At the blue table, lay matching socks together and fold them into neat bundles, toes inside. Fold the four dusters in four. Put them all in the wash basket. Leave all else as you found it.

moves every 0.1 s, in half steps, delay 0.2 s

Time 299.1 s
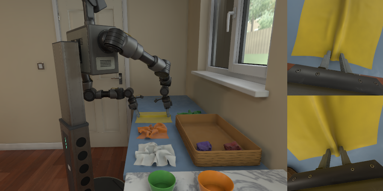C513 R553624593515599500501500600028e536521543 L492623593535594500499501400029e396574592

hold
R500506500500500500497
L500508500501500501497
hold
hold
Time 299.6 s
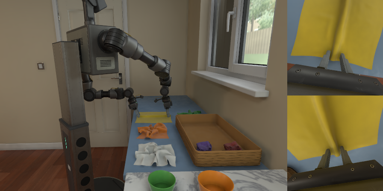C513 R553624593515599500501500600029e536521543 L492623593535594500499501400029e396574592

hold
R501506499500500500490 L499506501500500503490
R501508499500500500490 L499506501500500503490
R501506501500500500497 L500508503501500501497
hold
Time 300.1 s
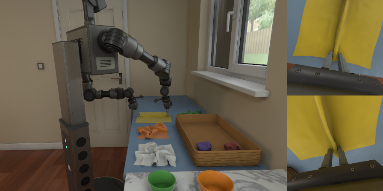C513 R553624593515599500501500600019e536521543 L492623593534594500499501400019e396574592

hold
L500506503500500500497
R501508499500500500497
hold
hold
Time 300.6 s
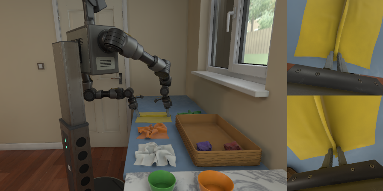C513 R553624593515599500501500600013e536521543 L492623593535594500498501400013e396574592

R500506500 L500508503
hold
L500508503500500503503
R501508499500500500503
hold
L500508500500500500497
hold
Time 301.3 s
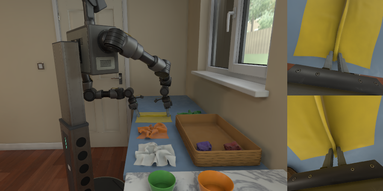C513 R553624593515599500501500600016e536521543 L492623594535594500499501400016e396574592

R500508500500500500497
hold
hold
R501508499500500500493 L499506501501500501493
R500508500500500500493 L499508501501500501493
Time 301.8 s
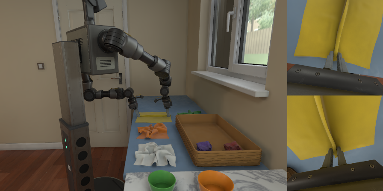C513 R553624593515599500501500600010e536522543 L492623593535594500499501400010e396574592

R501506501500500500495 L500508503501500501495
L500508503499500501495
hold
L499506501
R501508499 L499506501501500501500
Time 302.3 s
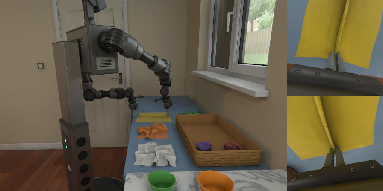C513 R553624593515599500501500600008e536522543 L492623593535594500499500400007e396574592

L499508501
R500506500
hold
hold
R501508501
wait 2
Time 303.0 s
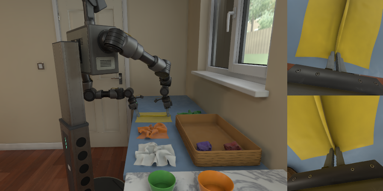C513 R553624593515599500501500600008e536522543 L492623593535594500499501400007e396574592

hold
Le502498517
Le506498536
Le509496544
Le512494547
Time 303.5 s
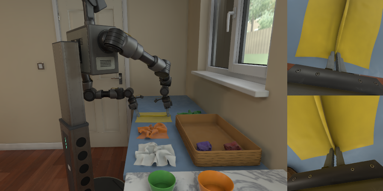C513 R553624593515599500501500600008e536522543 L492623593535594501499501400007e396573596

Le516492548
Le519490551
Le522486551
L500508500e524482554
Le528480556
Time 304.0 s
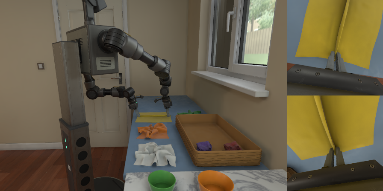C513 R553624593515599500501500600008e536522543 L492623593535594501499501400007e400571609

Le531476559
Le534472562
Le538466563
Le541462560
Le544458560
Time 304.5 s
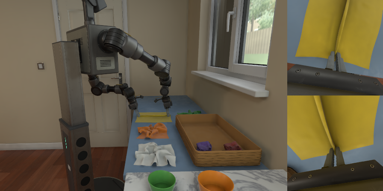C513 R553624593515599500501500600008e536521543 L492623593535594501499501400007e408564624

Le547454558
Le550452552
Le553448546
Le554444542
Le557440537
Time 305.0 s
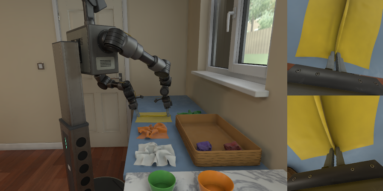C513 R553624593515599500501500600008e536522543 L492623593535594501499501400007e421552638

Le557440528
Le559438521
Le562436515
R501500499 L499500501e548448510
R501488499 L500488503e527468508
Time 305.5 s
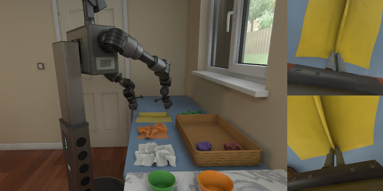C513 R553624593515599500501500600008e536521543 L492623593535594501499501400007e436536645

R501472501 L500472503e513478507
R500454503 L499456501
R500444506 L498444504
R500442511 L500442511500500503500
R504442518 L504442521
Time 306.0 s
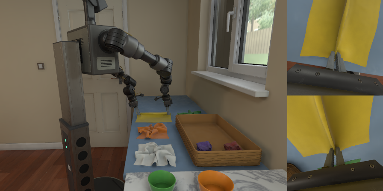C513 R553617593515599500501499600008e540517541 L492616594535594500499501400006e440529648

R505444526 L504446527
R504446533 L502446531e505456528
R502448534 L502448534
R501448538 L502450537
R503452541 L502454542e495448532
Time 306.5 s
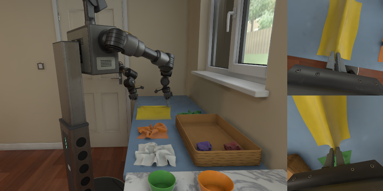C513 R554602599515599500501500600008e541508545 L493602600534594500499501400006e441519654

R502460542 L502460540
R502466540 L502466540
R501476530 L501476530
R501482521 L500484523
R500490511 L501492510
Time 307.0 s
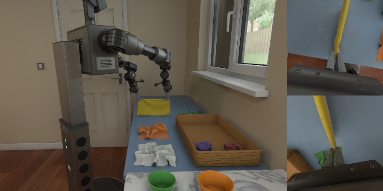C513 R555592610515599500501500600008e535502555 L494591610533594500499501400006e439509661

hold
L500498500
hold
hold
R500500500
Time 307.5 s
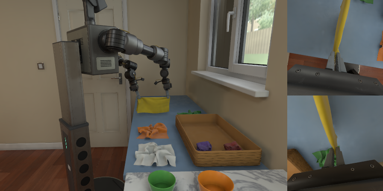C513 R555590612515599500501500600008e534501556 L494589612533594500499501400006e438508662

hold
hold
hold
hold
hold
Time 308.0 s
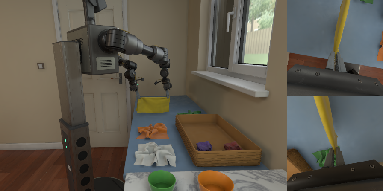C513 R555590612515599500501500600008e534501556 L494589612533594500499501400006e438508662

hold
hold
hold
hold
L500500500
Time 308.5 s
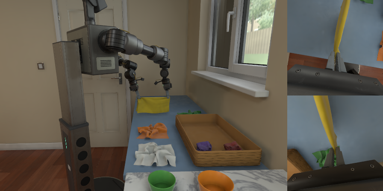C513 R555590612515599500501500600008e534501556 L494589612533594500499501400006e438508662

hold
hold
hold
hold
hold
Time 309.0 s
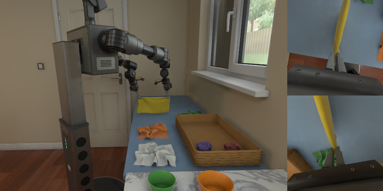C513 R555590612515599500501500600008e534501556 L494589612533594500499501400006e438508662

hold
hold
hold
hold
hold
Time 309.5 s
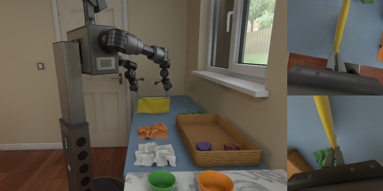C513 R555590612515599500501500600008e534501556 L494589612533594500499501400006e438508662

hold
R500502492 L499502490
R500504480 L499504479
R501506466503500500500 L499506465501500499500
R501508458504502502500 L500508456
R501510452504502502500 L500512450501500499500
